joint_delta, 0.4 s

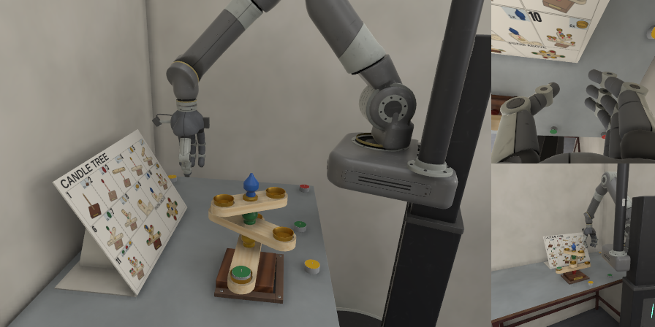R joints -20 33 -5 103 -13 52 67, 587 140 166, 1 -4 -100, 41 -91 4, 49, tips 0 -38 175, 30 35 178, 0 35 178, -30 36 178. Torso joints 784. Base. Camera -5 968 544, 41 -85 -34, -90 -44 3

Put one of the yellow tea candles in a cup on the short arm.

R602587526385486517313501t500500500i500500500m500500500r500500500
